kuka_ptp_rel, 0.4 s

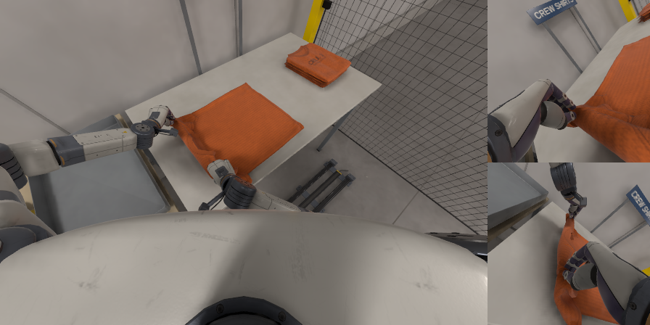R joints 10 12 -67 119 -17 -70 39, 350 104 927, 21 13 -97, 81 53 25, 0, tips 16 45 121, 18 59 126, 3 56 125, -12 51 122, -28 53 109. L joints 62 59 -101 91 -24 -34 115, 638 338 927, 48 -1 -88, -88 2 -48, 0, tips 14 -36 124, 22 -51 126, 2 -50 126, -12 -48 122, -28 -49 109. Torso joints 823. Base. Head 0 63. Camera 113 0 1514, 45 0 -89, 0 -100 0

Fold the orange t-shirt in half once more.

R: PTP_REL {A1 -3.61, A2 -3.42, A3 -2.79, A4 -6.84, A5 -8.37, A6 2.37, A7 5.21}
L: PTP_REL {A1 -5.48, A2 0.41, A3 2.00, A4 -4.07, A5 -7.58, A6 2.84, A7 6.35}
SET_torso({t1 1.2})
